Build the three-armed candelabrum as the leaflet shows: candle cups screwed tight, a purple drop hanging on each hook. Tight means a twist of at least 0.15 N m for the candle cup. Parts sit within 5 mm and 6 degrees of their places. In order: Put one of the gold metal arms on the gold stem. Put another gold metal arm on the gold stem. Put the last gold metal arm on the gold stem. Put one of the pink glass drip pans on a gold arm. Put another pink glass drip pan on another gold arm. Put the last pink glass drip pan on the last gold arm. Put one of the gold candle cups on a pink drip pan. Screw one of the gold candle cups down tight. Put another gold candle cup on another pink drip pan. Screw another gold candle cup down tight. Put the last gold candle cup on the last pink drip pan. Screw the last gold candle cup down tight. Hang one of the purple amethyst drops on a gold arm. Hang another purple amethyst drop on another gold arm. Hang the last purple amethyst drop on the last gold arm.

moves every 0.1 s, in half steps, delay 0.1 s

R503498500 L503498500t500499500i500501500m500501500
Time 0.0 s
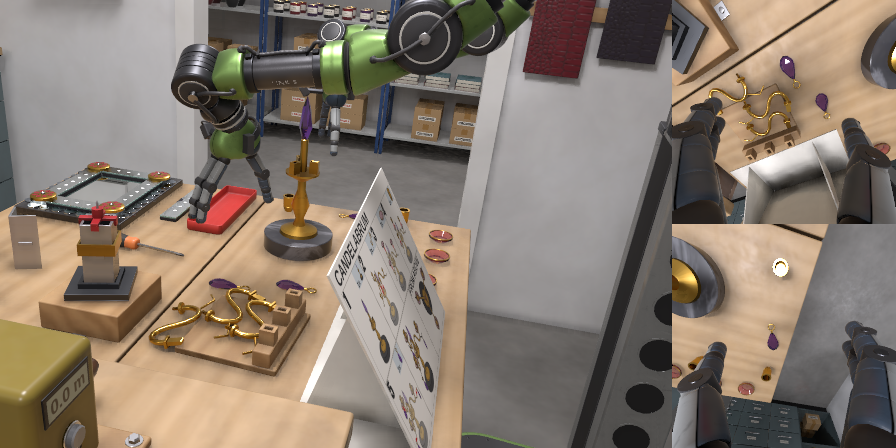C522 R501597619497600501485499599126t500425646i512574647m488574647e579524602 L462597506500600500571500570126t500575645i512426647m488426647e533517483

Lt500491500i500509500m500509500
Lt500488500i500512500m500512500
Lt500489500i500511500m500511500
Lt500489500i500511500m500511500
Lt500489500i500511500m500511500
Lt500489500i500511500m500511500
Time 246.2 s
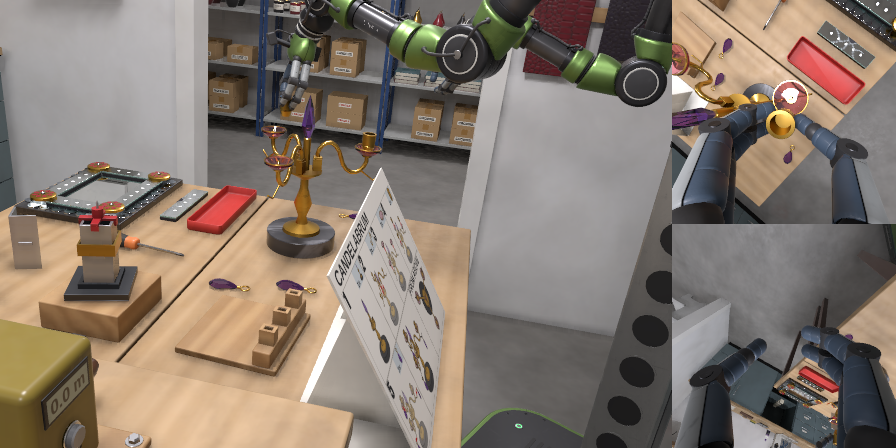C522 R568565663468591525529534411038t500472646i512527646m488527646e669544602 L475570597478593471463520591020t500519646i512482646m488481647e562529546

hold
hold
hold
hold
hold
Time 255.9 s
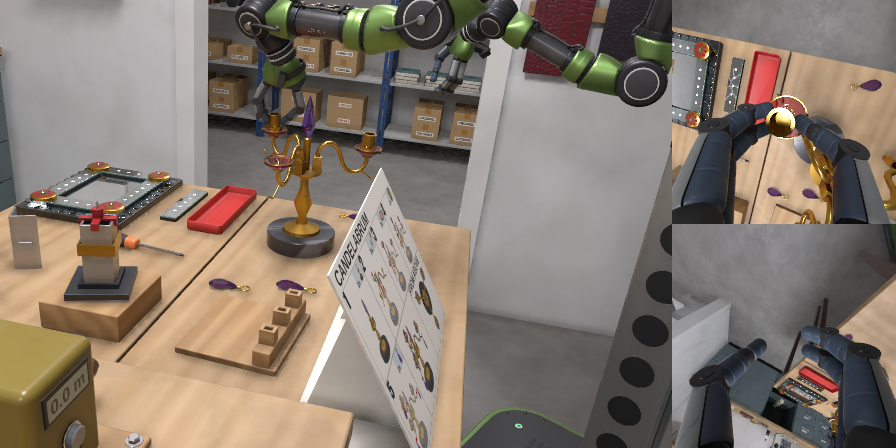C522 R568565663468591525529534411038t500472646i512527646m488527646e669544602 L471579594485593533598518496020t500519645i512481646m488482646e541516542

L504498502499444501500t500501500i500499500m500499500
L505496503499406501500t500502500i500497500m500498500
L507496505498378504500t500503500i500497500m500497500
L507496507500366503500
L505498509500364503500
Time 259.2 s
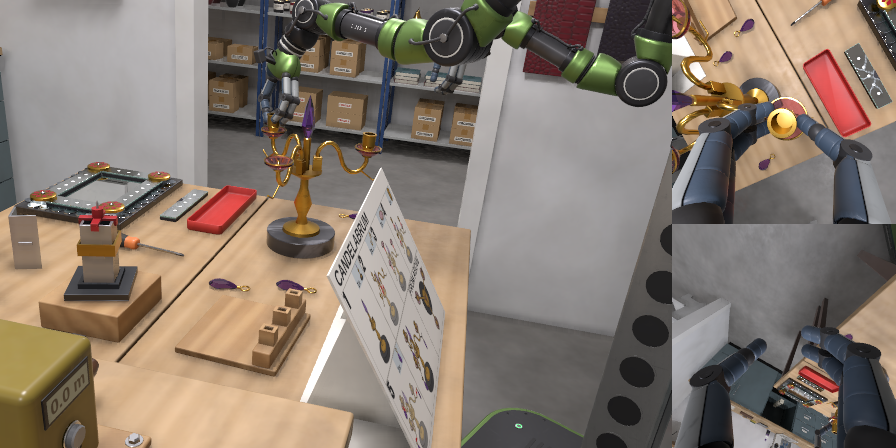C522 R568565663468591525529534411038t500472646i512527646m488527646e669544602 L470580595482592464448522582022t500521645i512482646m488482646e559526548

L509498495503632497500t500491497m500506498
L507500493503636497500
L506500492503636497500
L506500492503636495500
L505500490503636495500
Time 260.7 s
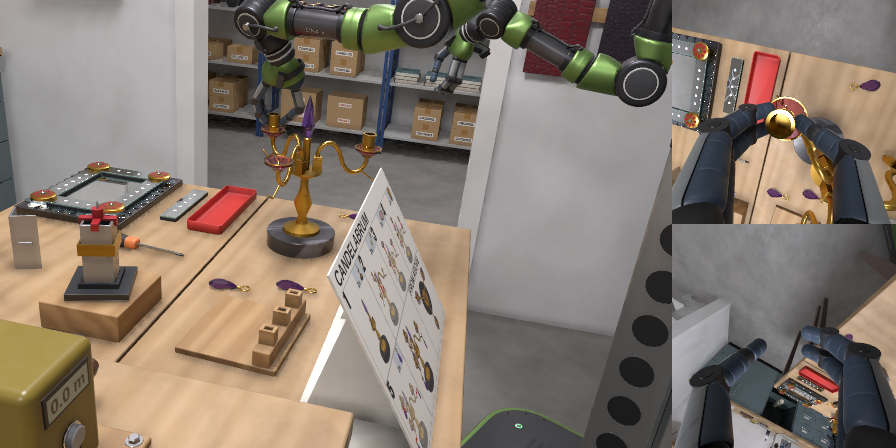C522 R568565663468591525529534411038t500472646i512527646m488527646e669544602 L470580594486593534598517495020t500519644i512482646m488481646e541515542

L504498499500500500500
hold
hold
hold
L503498497499492501500t500495499i500505499m500506499
L503500497499480501500t500498500i500502500m500502500
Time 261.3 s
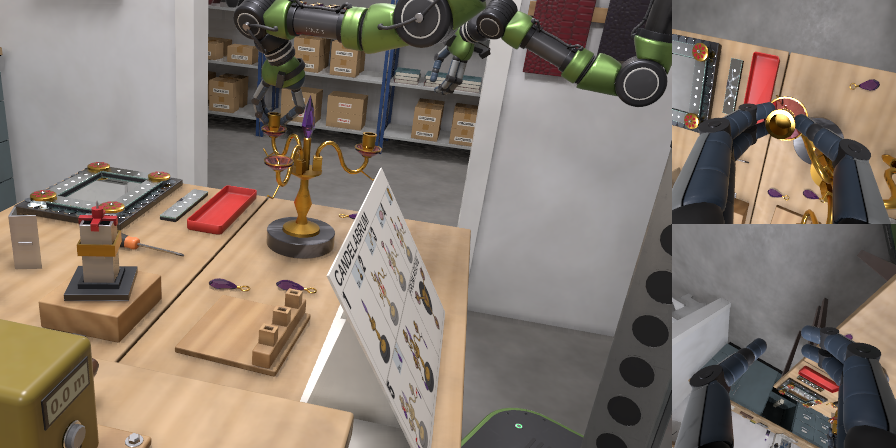C522 R568565663468591525529534411038t500472646i512527646m488527646e669544602 L470579594486593534598517495020t500519644i512482646m488481646e541515542

L504500499497442503500t500501500i500499500m500499500
L507500502497404503500t500502500i500498500m500498500
L508498503498376504500t500503499i500498499m500498499
L508496506498364504500t500502500
L507496507501360504500t500501500
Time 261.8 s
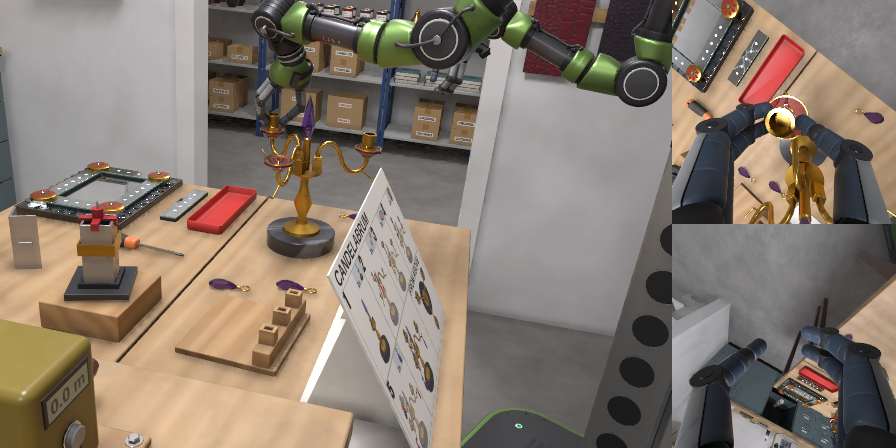C522 R568565662468591525529535411038t500472646i512527646m488527646e669544602 L470580594466593512576520562026t500522644i512479646m488479646e553526539

L504496510501360504500
L502498511501360504500t500499500
L501498510500362506500
L498498507500362506500
L497496505500364506500
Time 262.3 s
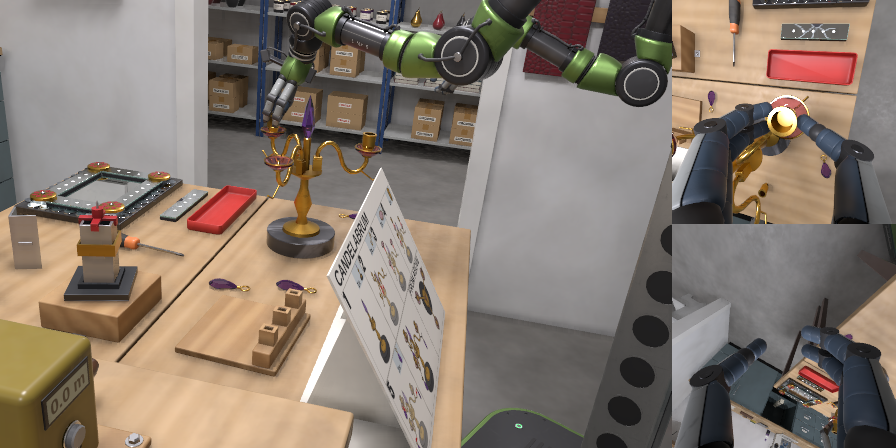C522 R568565663468591525529534411038t500472646i512527646m488527646e669544602 L470580594468592478498522597026t500522645i512479645m488478646e561529542

L496496504500364506500
L497496503500370506500
L497496503500406506500
Lt500499499
hold
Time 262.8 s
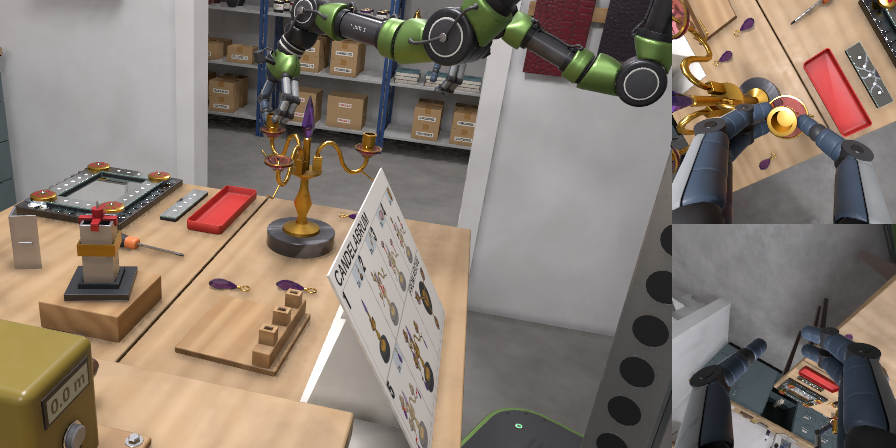C522 R568565663468591525529534411038t500472646i512527646m488527646e669544602 L469580595491592461428522566026t500522644i512479645m488478646e556523552

Li500499501
Lm500499500
L504498499t500500501
hold
hold
L504498499
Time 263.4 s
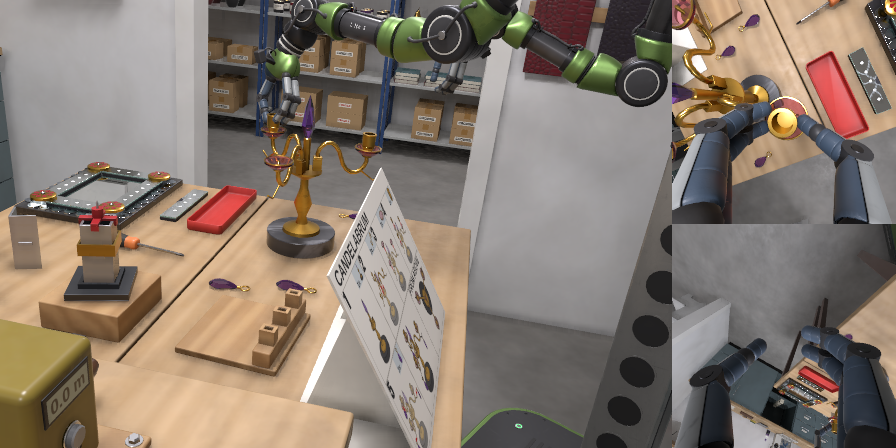C522 R568565663468591525529534411038t500472646i512527646m488527646e669544602 L470580595491591461428521566027t500522645i512478646m488477646e556523552

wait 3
Lt500501500i500504500m500503500
L503498500499502499500
L504498499500508500500i500504500
L504498499500520500500i500504500m500503500
L506498497501556499500t500501500i500500501m500503500
L507498496500594497500m500503501
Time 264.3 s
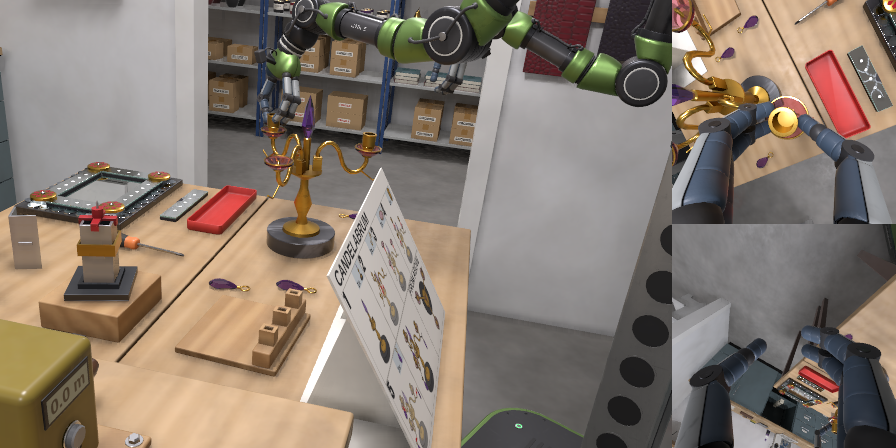C522 R568565663468591525529534411038t500472646i512527646m488527646e669544602 L470580595489591461432522570025t500523645i512482647m488481646e557524550

L507498496503622497500t500498500i500502499m500499500
L507498493503632497500t500494499i500506498m500502499
L506498495503636497500t500490497i500509497m500505498
L503498495503636497500t500490497
L503500495504638496500
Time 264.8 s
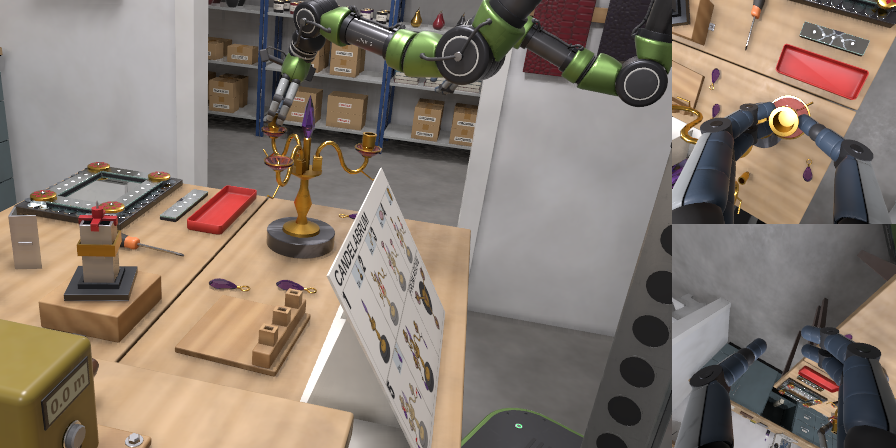C522 R568565663468591525529534411038t500472646i512527646m488527646e669544602 L471580594465592483511522597021t500522645i512483647m488484645e561530541

L502498493504638496500i500509497
L502498493504638496500m500504499
L502498493502636496500
L502498493502636496500
L500498494502630496500
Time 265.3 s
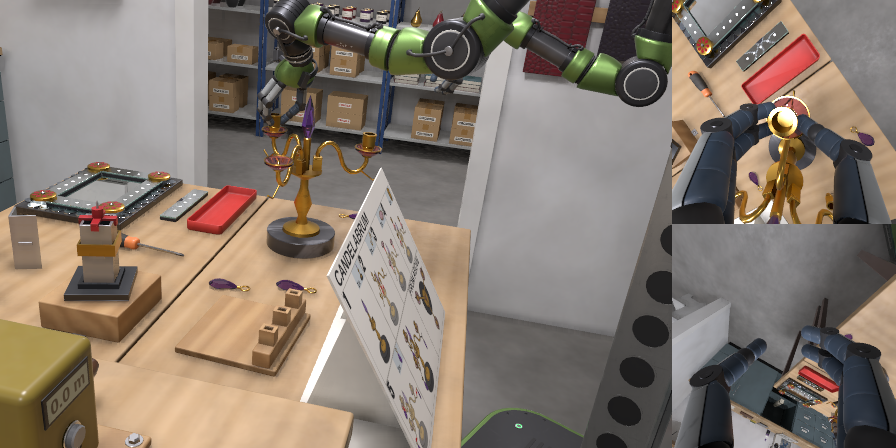C522 R568565663468591525529535411038t500472646i512527646m488527646e669544602 L470580594469593520587520544020t500521645i512483647m488484645e550524539

L503496495502592496500
L506496497500550497500
hold
hold
hold
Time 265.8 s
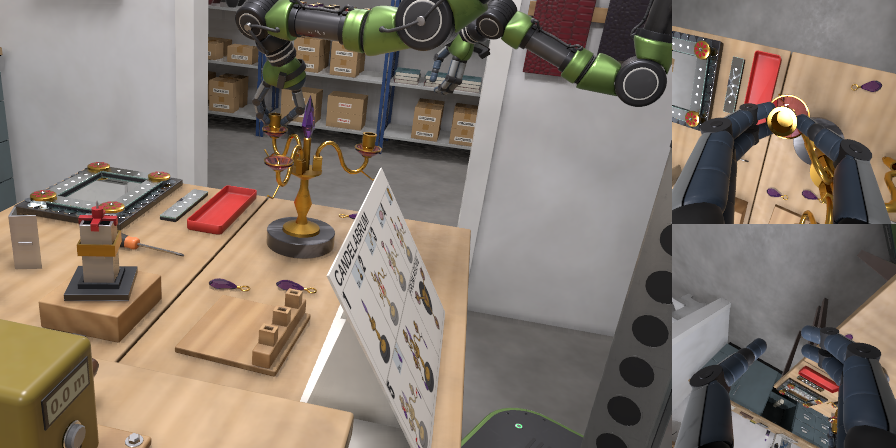C522 R568565663468591525529534411038t500472646i512527646m488527646e669544602 L471580594485593534598518496020t500520644i512482647m488484645e541516542

hold
L503500497500494500500t500495499i500506498m500503499
L501500499500482500500t500499500i500502500m500501500
L503500500499444501500t500501500i500499500m500499500
L504498502497404503500t500502500i500498500m500498500
